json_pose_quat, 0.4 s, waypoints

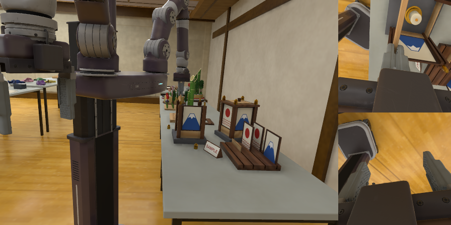R 238 -499 350, 0 0 -100, 0 -100 0, 94. L 93 429 287, 0 1 -100, 87 49 1, 4. Base. Camera 570 -701 443, -42 88 -22, 89 44 5
{"right": {"position": [0.238, -0.499, 0.350], "rotation": [0.001, -1.000, 0.000, 0.001], "gripper": 0.094}, "left": {"position": [0.093, 0.429, 0.287], "rotation": [0.000, -0.507, -0.862, -0.004], "gripper": 0.004}, "base": [0.000, 0.000, 0.000]}

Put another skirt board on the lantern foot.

{"right": {"position": [0.238, -0.499, 0.349]}, "left": {"position": [0.093, 0.429, 0.278], "gripper": 0.000}}
